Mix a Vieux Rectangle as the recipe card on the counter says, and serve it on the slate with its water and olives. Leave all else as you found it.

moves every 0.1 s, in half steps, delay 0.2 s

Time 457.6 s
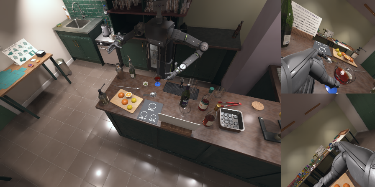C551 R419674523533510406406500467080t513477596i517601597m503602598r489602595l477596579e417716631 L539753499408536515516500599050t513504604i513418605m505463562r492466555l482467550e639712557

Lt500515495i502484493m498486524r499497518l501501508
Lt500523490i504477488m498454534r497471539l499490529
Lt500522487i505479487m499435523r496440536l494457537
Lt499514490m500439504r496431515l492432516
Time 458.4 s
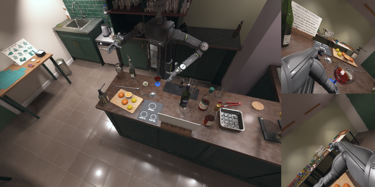C551 R419674522533510406406500467080t513477596i517601597m503602598r489602595l477596579e417716631 L539753499408536515516500599080t512531590i518391590m504391592r489397592l474403578e639712557

L486504505t500491507i500510508m500511508l502504504
L469510509t500493507i500501501m500501500l501501501
L443518513499498502500t500494504i500502502m500501500r500504503l501500500
L427524516t500502499i500503502m500503503l501502501
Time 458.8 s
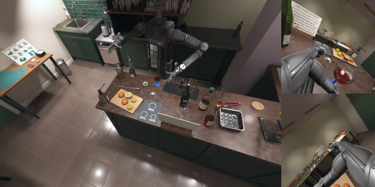C551 R419674523533510406406500467080t513477596i517601597m503602598r489602595l477596579e417716631 L538753499408536515516500599080t513526594i518396595m504396597r489395593l476402578e638714556

L425526518t500500499m500504504r500503502
L435524515t500499501i500505504m500505504
L446520513t500497502
L454516509i500505503m500506503r500505503l500503503
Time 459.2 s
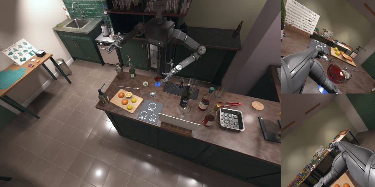C551 R419674522533510406406500467080t513477596i517601597m503602598r489602595l477596579e417716631 L527757501407535514515500599080t513524595i518399597m504398598r489399595l477403578e632723554

L461514509t500497502i500507504m500506504l500504504
L468510506t500497502i500506504m500505503r500504503l500505505
L481506506t500496502i500505503m500505503r500504503l500505504
Lt500496502i500507503m500506503r500504503l500504503
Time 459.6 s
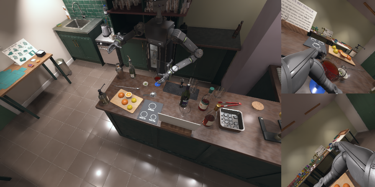C551 R419674523533510406406500467080t513477596i517601597m503602598r489602595l477596579e417716631 L519760502407535514515500599080t513520598i518405601m504404602r489403598l477406581e627729552

Lt500497502i500502501m500505502r500506503l500506504
L500500503t500497502m500505501r500506502
Lt500496502m500505500r500506501l500504502
Lt500494503i500501500m500505500r500505500l500503502
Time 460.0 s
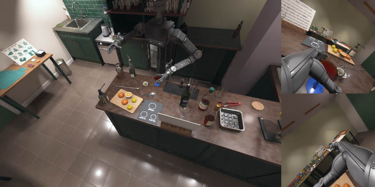C551 R419674522533510406406500467080t513477596i517601597m503602598r489602595l477596579e417716631 L517761503407535514515500599080t513516600i518409603m504410605r489409602l477412586e626729551

Lt500494502m500505500r500505500
Lt500495502m500506500r500505500l500499500
Lt500501500m500505500r500505500l500501500
Lm500505500r500505500l500504502
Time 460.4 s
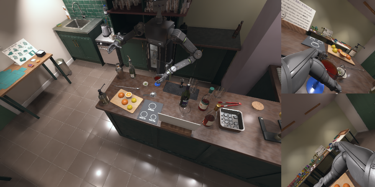C551 R419674522533510406406500467080t513477596i517601597m503602598r489602595l477596579e417716631 L517761503407535514515500599080t513510603i518409603m504417605r490416602l476416588e626729551

Lm500505500r500505500l500505502
Lm500505500r500505500l500505502
Lt500490503i500504501m500501500r500499500l500499500
Lt501479504i500509502m500503500
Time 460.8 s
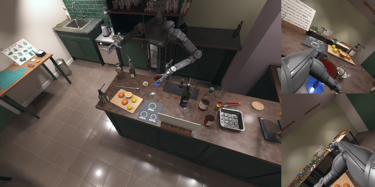C551 R419674522533510406406500467080t513477596i517601597m503602598r489602595l477596579e417716631 L517761503407535514515500599080t512513602i518408603m504422605r490422602l477421590e626729551

Lt501472504i500512503m500505500
Lt500476503m500509500
Lt500476501i500515504m500516498r500503500l500502501
Lt500478501r500505500l500503501
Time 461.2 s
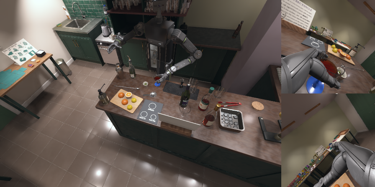C551 R419674523533510406406500467080t513477596i517601597m503602598r489602595l477596579e417716631 L517761503407535514515500599074t513503605i518412604m504420605r490420602l477420590e626729551

Li499516504l500503501
hold
L500494503t500476502i499513503m500512499
L502488501
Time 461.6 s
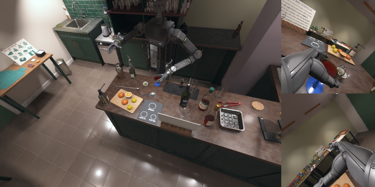C551 R419674522533510406406500467080t513477596i517601597m503602598r489602595l477596579e417716631 L517761503407535514515500599073t513504604i518414605m503424605r490425602l477423591e626729551

L502472501
L502454501e516468472
L500442497e517462463
L498436489498498499500
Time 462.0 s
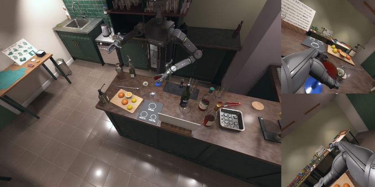C551 R419674522533510406406500467080t513477596i517601597m503602598r489602595l477596579e417716631 L517758503407535514515500599074t511505604i518414605m503424606r490425602l477424591e628727550

L494446474500492500500
L488460455500488500500
L484478434500482500500
L481490414500478500500
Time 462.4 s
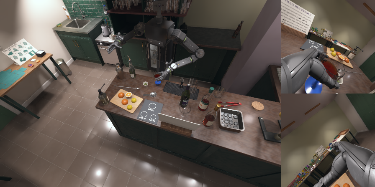C551 R419674523533510406406500467080t513477596i517601597m503602598r489602595l477596579e417716631 L517749500407536512513500599074t511505604i518414605m503424606r490425602l477424591e629722543

L478496405500474500500t503474502
L477500399500474500500e445532460
L477500399500474500500e441530459
L477500399498474499500e438528460
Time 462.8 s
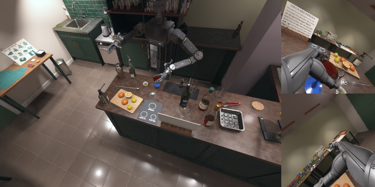C551 R419674522533510406406500467080t513477596i517601597m503602598r489602595l477596579e417716631 L513747485407536500500500600073t511505604i518414605m502424606r490425602l477424591e621727537

L478500398498474499500e434530462
L478500398498474499500e429528461
L478500398500476500500e427524462
L475500398500476500500e422520461
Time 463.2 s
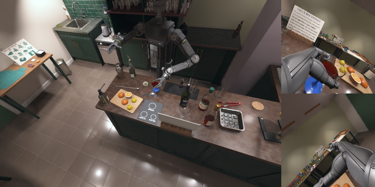C551 R419674522533510406405500467080t513477596i517601597m503602598r489602595l477596579e417716631 L509748467408536486486500599073t512505604i518414605m502424606r490425602l477424591e611732530

L475498398500476500500e419516461
L475498398500476500500e415512461
L477496399500476500500
L477496402500478500500
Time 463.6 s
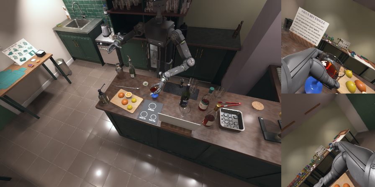C551 R419674522533510406405500467080t513477596i517601597m503602598r489602595l477596579e417716631 L504748449410536474472500596073t512505604i518414605m502424606r490425602l477424591e598734524

L481500414498482499500t503475502i498513503m502511499
L483504428498484499500
L489518450
L494532471500492500500
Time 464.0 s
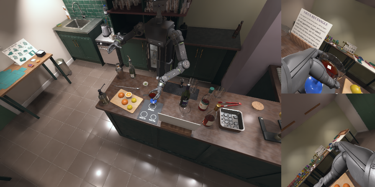C551 R419674522533510406405500467080t513477596i517601597m503602598r489602595l477596579e417716631 L500748432414535464462500592074t512505604i517413605m503424606r490425602l477424591e584735519

L498538489
L501532498
L503522502
L502510504t501475502m501510499
